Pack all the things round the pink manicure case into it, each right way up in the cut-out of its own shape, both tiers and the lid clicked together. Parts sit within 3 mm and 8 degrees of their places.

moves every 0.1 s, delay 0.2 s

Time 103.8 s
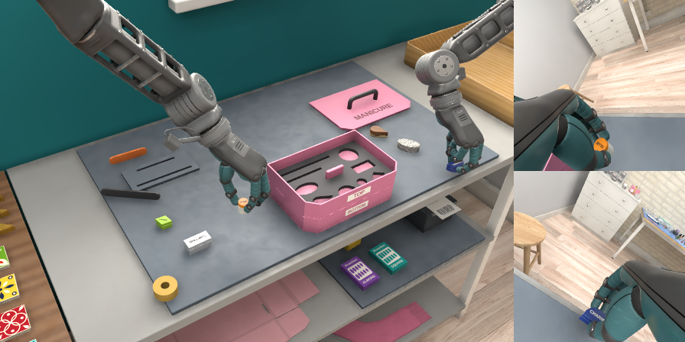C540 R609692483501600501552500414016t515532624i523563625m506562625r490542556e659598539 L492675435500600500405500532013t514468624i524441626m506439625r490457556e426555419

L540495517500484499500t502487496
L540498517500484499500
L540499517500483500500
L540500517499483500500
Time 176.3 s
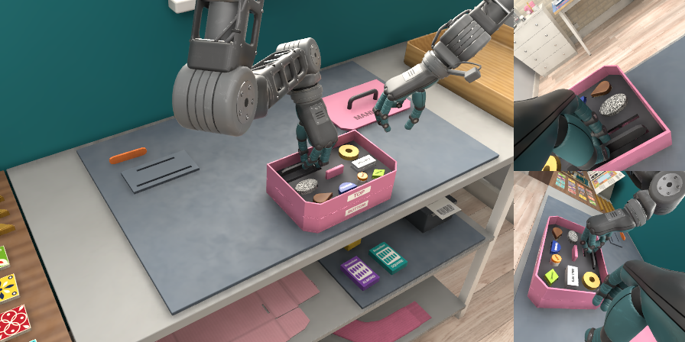C540 R573671491500600500400500497032t515523625i523570625m507571626r490540566e659592553 L523683472490598516443481580000t515462624i524448626m507446625r489457556e482605411

hold
hold
Lt502490497i499505498m499504498
Lt501497499i499502499m500501499
Lt500501500i500499500m500499500
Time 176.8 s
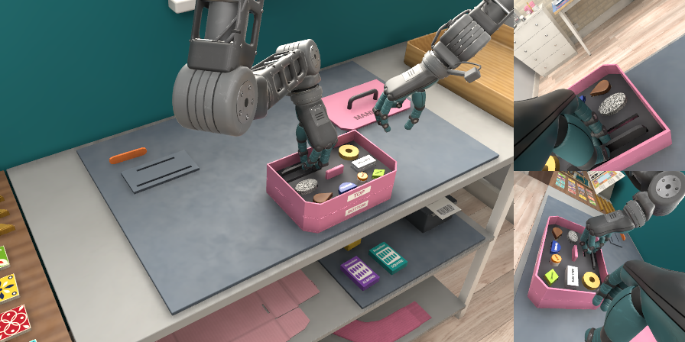C540 R573671491500600500400500497032t515523625i523570625m507571626r490540566e659592553 L523683472490598516443481580000t515463624i524448625m506447625r489457556e482606411

Lt500503500i500496500m500497500
Lt500503500i500495500m500496500
hold
hold
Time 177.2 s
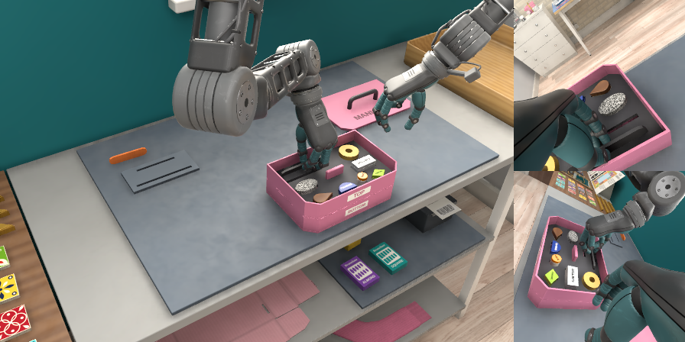C540 R573671491500600500400500497032t515523625i523570625m507571626r490540566e659592553 L523684472490598515443482580004t515465624i523448625m506445625r489457556e482606411

Lt500503500i501496501
Li501495502
L500500500
L500497499t500504500i501494502
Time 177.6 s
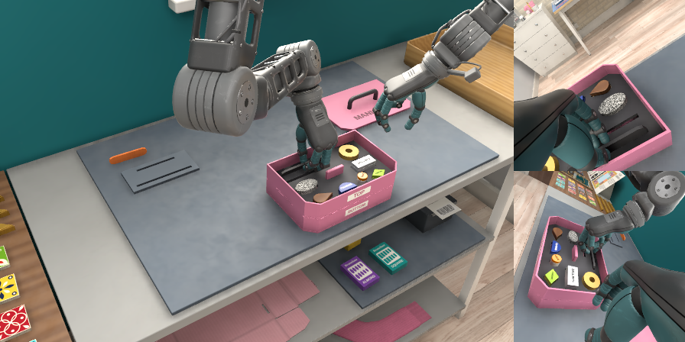C540 R573671491500600500400500497032t515523625i523570625m507571626r490540566e659592553 L523684472490598516443481580006t515465624i523446624m506443624r489457556e482606411

L501492498
L501487498e501496494
L501484498t500498500m500499500r500501502
L502485497i500500499r501502506
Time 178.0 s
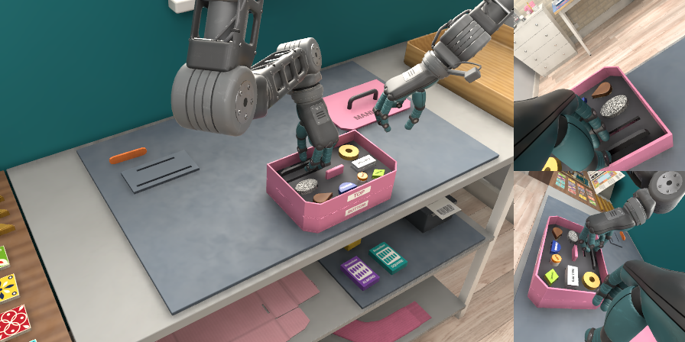C540 R573671491500600500400500497032t515523625i523570625m507571626r490540566e659592553 L524681471490598516443481580012t515469624i524441626m506442624r489457556e482605410

L501491498t500497500r501503507
L500497499m500499501r500502506
Lr500500504
Lr500500503
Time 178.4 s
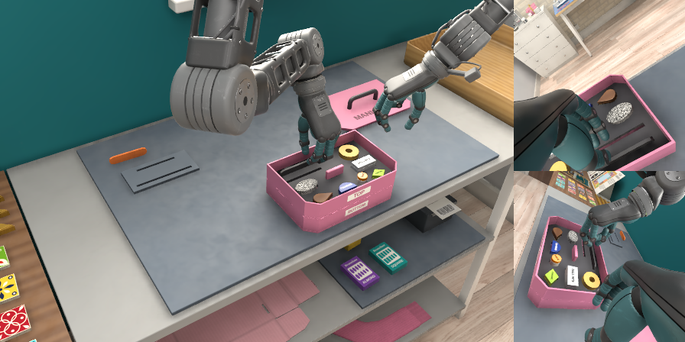C540 R573671491500600500400500497032t515523625i523570625m507571626r490540566e659592553 L524677470490598516443481580010t515466624i524441625m506441624r490460562e482603409

L499498500500498500500t500505500i500495500m500494500
L493491501500492500500
L486485502500485499500
L474487505499477499500e496486486
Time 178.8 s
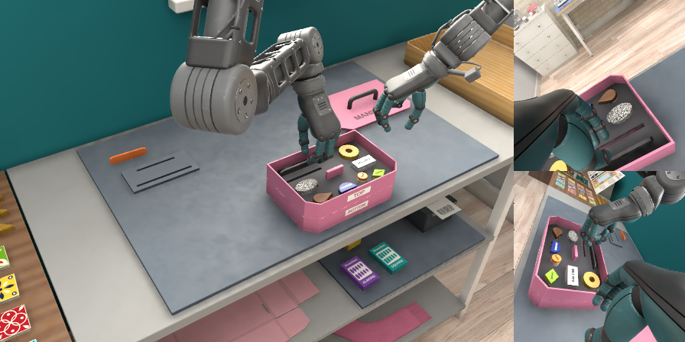C540 R573671491500600500400500497032t515523625i523570625m507571626r490540566e659592553 L524676471490598516441481579015t515468624i524438625m506438625r490460566e482603408

L464494508499472499500e496486486
L460500510499470499500e498487488
L461502510499471499500e500490490
L463503510499471498500e504492491
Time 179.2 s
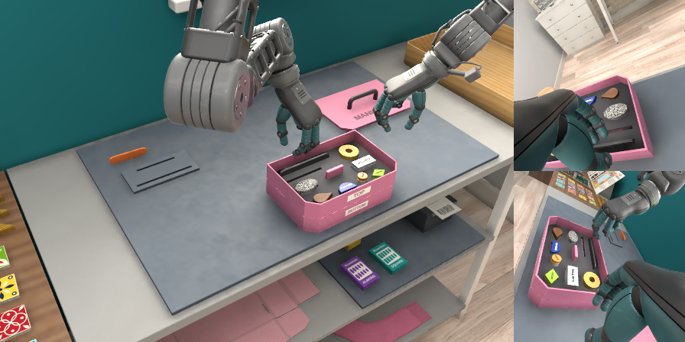C540 R573671491500600500400500497032t515523625i523570625m507571626r490540566e659592553 L512672473487599511418483555021t515471624i524436625m506435625r490460566e480598403

L464504510500470498500e508494492
L464504509500470499500e511495494
L465504509500470499500e514498496
L466503509500471498500e516501498
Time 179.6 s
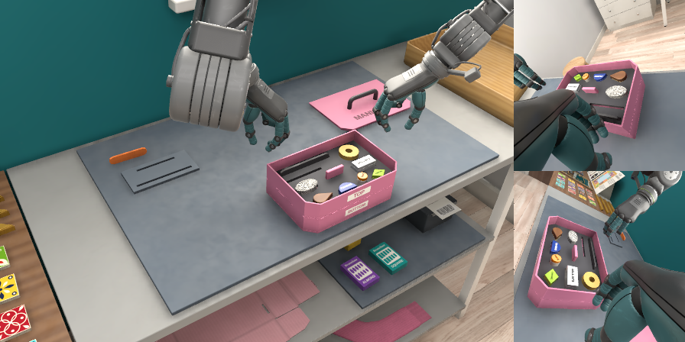C540 R573671491500600500400500497032t515523625i523570625m507571626r490540566e659592553 L497673477487599504402486517021t515471624i524436625m506435625r490460566e481595400

L466503509500471498500
L466503508500471499500
L467504508501470499500
L467504508501470499500e520507505
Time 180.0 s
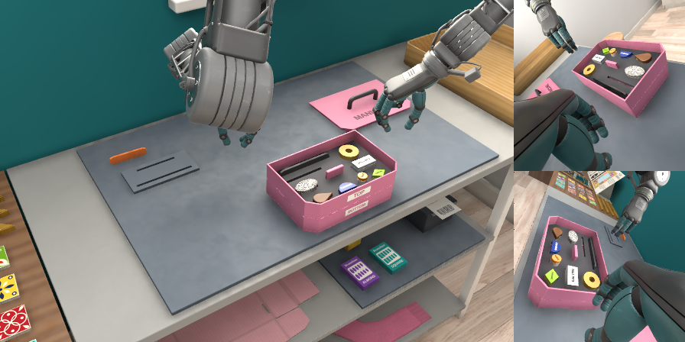C540 R573671491500600500400500497032t515523625i523570625m507571626r490540566e659592553 L483674480489599498404489476021t515471624i524436625m506435625r490460566e487595399

L467503508501470499500e520509508
L467503509501471499500e518510509
L467503509501471499500
L466503509502470499500
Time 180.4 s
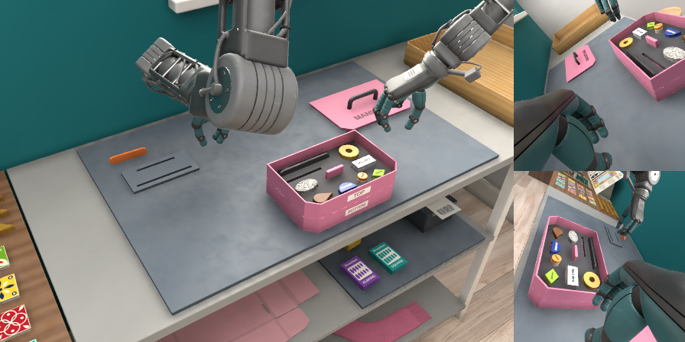C540 R573671491500600500400500497032t515523625i523570625m507571626r490540566e659592553 L469675483492600495422491438021t515471624i524436625m506435625r490460566e494598401

L466503508502470500500
L466504508501471500500
L465504508501471500500e507510512
L464503509502470500500e502508509
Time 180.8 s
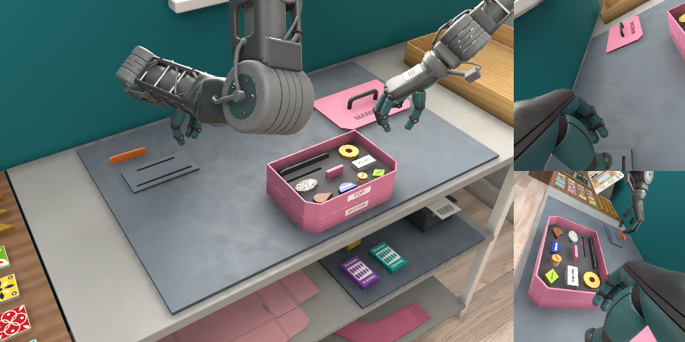C540 R573671491500600500400500497032t515523625i523570625m507571626r490540566e659592553 L455677487496600495455494411021t515471624i524436625m506435625r490460566e500602406

L464503508502470500500e497505506
L463504508502470500500e496506508
L461504508502470501500e495507509
L460505509502470501500e493509511
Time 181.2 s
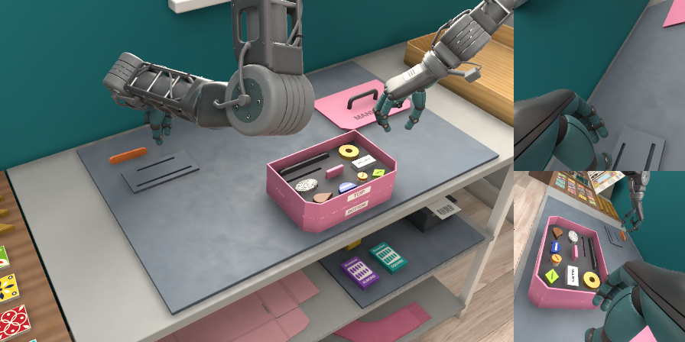C540 R573671491500600500400500497032t515523625i523570625m507571626r490540566e659592553 L440678490499600497496497400021t515471624i524436625m506435625r490460566e501606410

L461507509501472501500e490509512
L467509508501476501500e494510515
L476510506501482502500e497508513
L488508502500489501500e500505508
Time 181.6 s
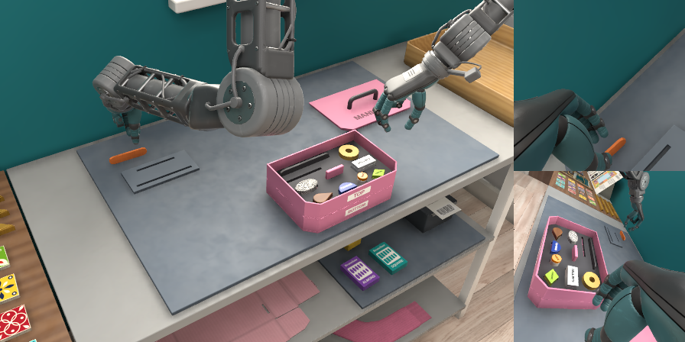C540 R573671491500600500400500497032t515523625i523570625m507571626r490540566e659592553 L424680494499600499536499407021t515471624i524436625m506435625r490460566e498609414

L496504500500496501500
hold
hold
L501512502
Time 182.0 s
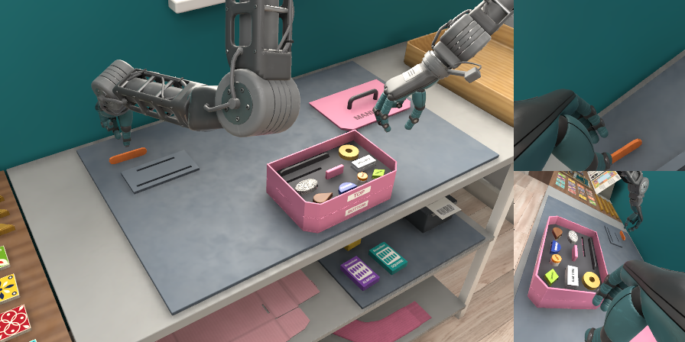C540 R573671491500600500400500497032t515523625i523570625m507571626r490540566e659592553 L419683494498600500548501412021t515471624i524436625m506435625r490460566e497612418

L501523503
L501528503
L500524501
L500514500500500500500
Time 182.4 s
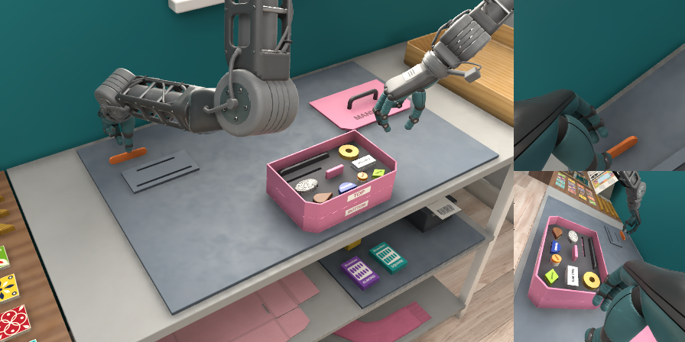C540 R573671491500600500400500497032t515523625i523570625m507571626r490540566e659592553 L419689495498600500548501412021t515471624i524436625m506435625r490460566e496612419

L500505499
hold
hold
L500500500t500496500i500505500m500505500
hold
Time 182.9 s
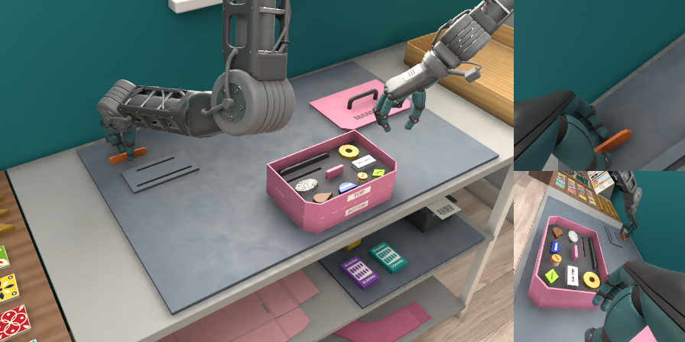C540 R573671491500600500400500497032t515523625i523570625m507571626r490540566e659592553 L419694495498600500548501412021t515471624i524436625m506435625r490460566e495613421

Li499505500m500505500
Lt500497500i499505500m500505500
Lt500497500i500505500m500505500
Li500505500m500505500
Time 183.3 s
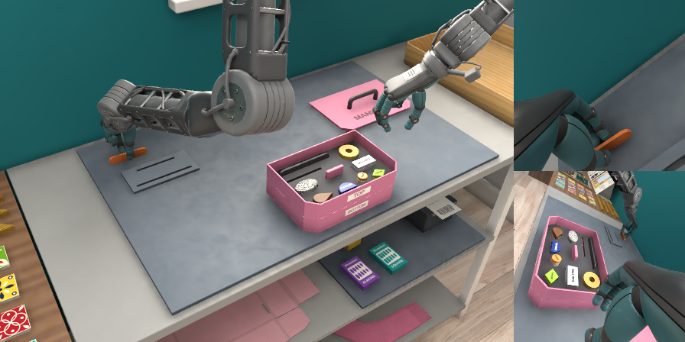C540 R573671491500600500400500497032t515523625i523570625m507571626r490540566e659592553 L419694495498600500548501412012t515467624i524441625m506440625r490460566e495613421

Lt500497501i500505500m500505500
Lt500497501i500505500m500505500
Lt499500500i500502500m500501500
Lt500495497i499502498m500502498r500500499
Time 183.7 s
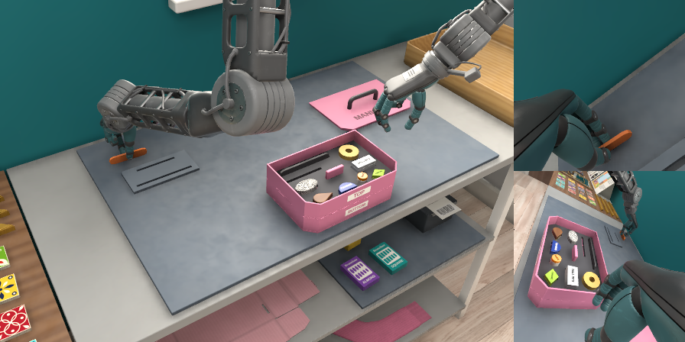C540 R573671491500600500400500497032t515523625i523570625m507571626r490540566e659592553 L419694495498600500548501412003t515465625i524446626m506446626r490460566e495613421

Lt501489496i498504498m499504497r500500497
Lt502487495i499505498m499505497
Li499505498r500500497
Li499507497m500506497r500500497
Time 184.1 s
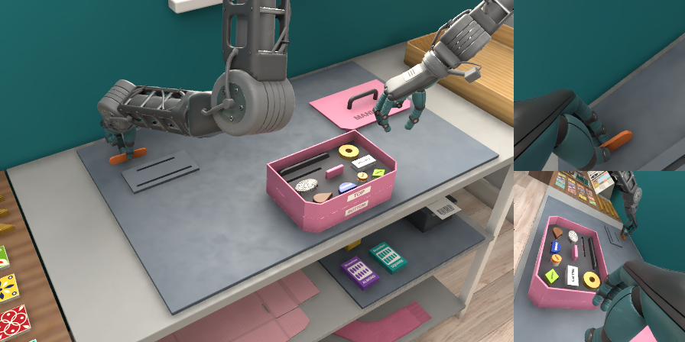C540 R573671491500600500400500497032t515523625i523570625m507571626r490540566e659592553 L419694495498600500548501412001t515463624i523447625m506447625r490460564e495613421

L500499500
L500496500t501489497r500500497
L500493500i498506498r500499497
L500491500
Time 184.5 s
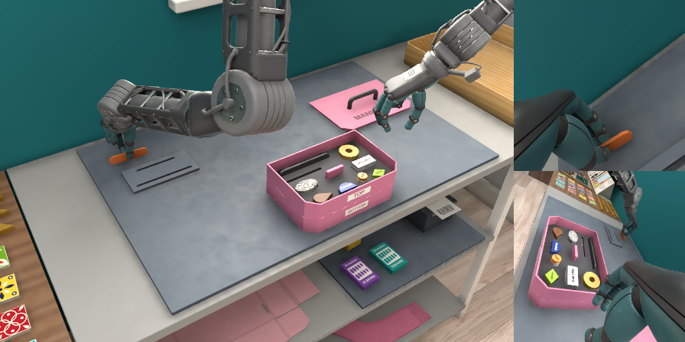C540 R573671491500600500400500497032t515523625i523570625m507571626r490540566e659592553 L419694495498600500548501412000t515463623i524448625m507447625r490460561e495613421

L500491500
L500494500r500499498
hold
hold
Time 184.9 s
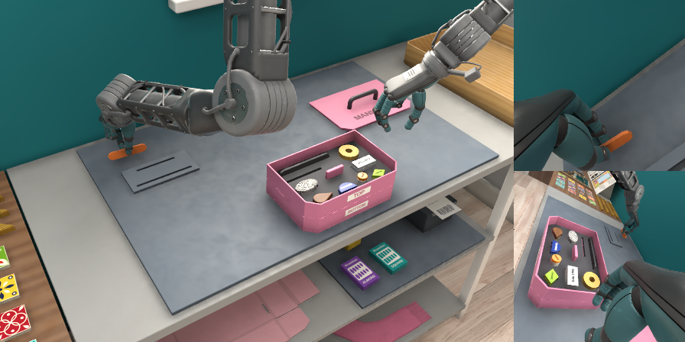C540 R573671491500600500400500497032t515523625i523570625m507571626r490540566e659592553 L420690495498600500548501412001t515463624i524447625m507447625r490459558e496613420

Lr500498499
R500499502500501500500t500503500i500498501m500497500 L501499500500501500500
R498496515500506500500t500505499i500499500m500497499r500500499 L507494498500506500500
R497493530500513500500t500502500i500498500r500500499 L516488495500512500500
R495495546500521500500m500499500r500501500 L527486491500520500500e494480471
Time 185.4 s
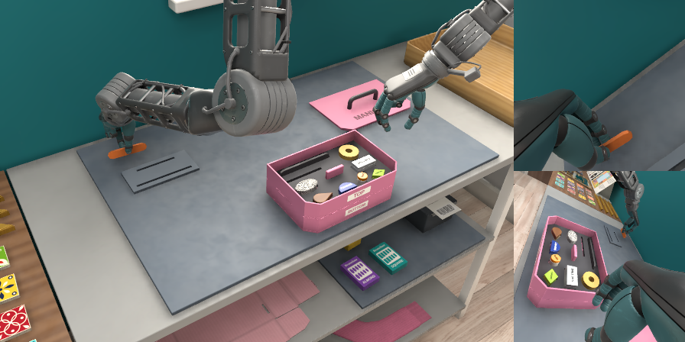C540 R573671492500600500400500499030t515524625i523569625m507569626r490540566e659592553 L420690495498600500547501412001t515463624i524447625m507447625r490456556e496613420

R494500556500526500500r500500501 L535488489501525500500
R493503560500529500500 L539490488501528500500
R494503559500530500500 L539491488501530500500
R494503558501530500500e498497508 L539492488501531499500
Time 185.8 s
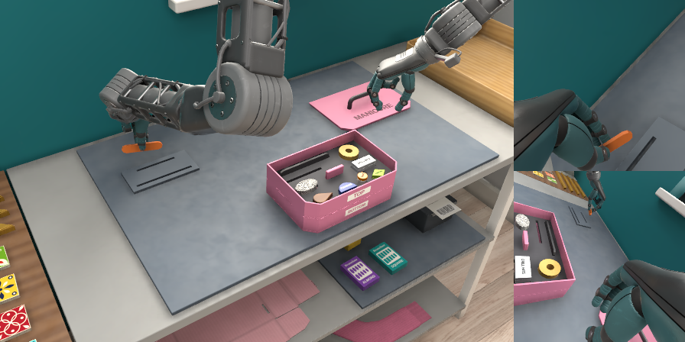C540 R571670511500600500404500529027t515526624i523568625m507568625r490540566e661587556 L432685492498600501519501402001t515463624i524447625m507447625r490456555e493605409

R493504558501529500500 L537492488501530499500
R493505560501529500500 L536492489501530499500
R494507558500528500500 L535492489501530499500e485484489
R495510548500523500500 L535493489500530499500
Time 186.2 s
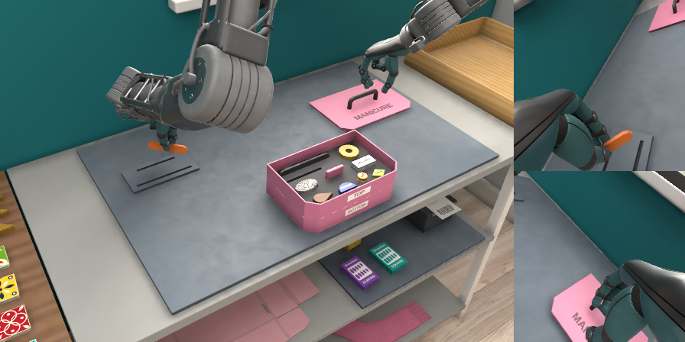C540 R569671535499600500424500566027t515526625i523568625m507568625r490540567e661585559 L448681487498600502477502403000t515463624i524447625m507447625r490456555e486595399

R496511535501516500500 L534493489500530499500
R498508518501508499500 L533493489501530499500
L532493489501530499500
L533493490500530499500
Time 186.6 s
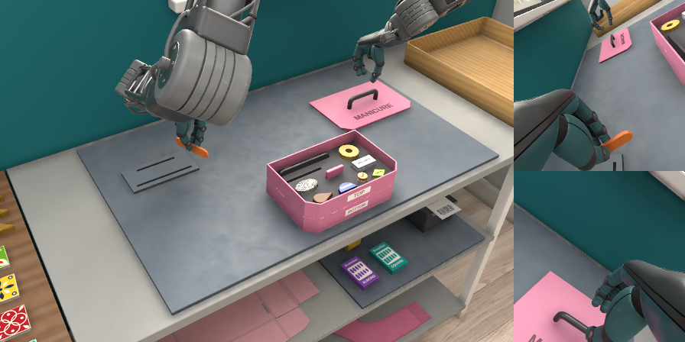C540 R567675553499600500447499585027t515526625i523568625m507568625r490540567e658587561 L462678483500600503438502421000t515463624i524447625m507447625r490456555e480588395

L533493491500530499500
R500500500 L533493491500530499500
L533493490500530499500
L532493490500530499500
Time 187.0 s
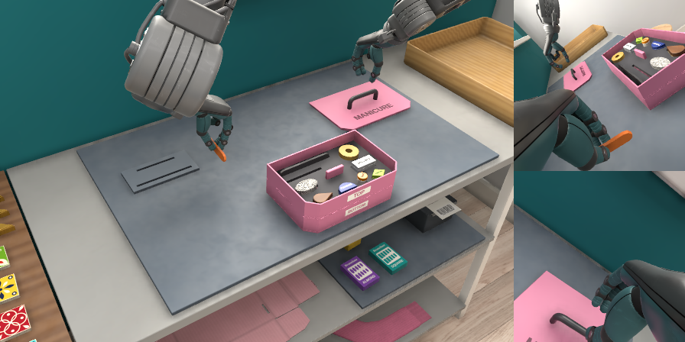C540 R567675554500600500447500585027t515526625i523568625m507568625r490540567e658588561 L476675479502600503411503454000t515463624i524447625m507447625r490456555e471584395

L533493490500530499500e484503510
L533493490500530499500e487507511
L534493490500529499500e490510513
L535492490500529499500e492512514
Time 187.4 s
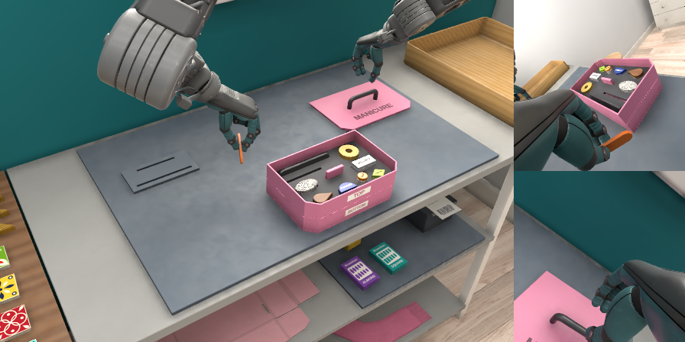C540 R567675554500600500447500585027t515526625i523568625m507568625r490540567e658588561 L490673475504600502400504495000t515463624i524447625m507447625r490456555e463583398

L536492490499530499500e497516515
L537494489499530499500e503521516
L537497490499530499500e509525517
L537503489499529499500e514528518
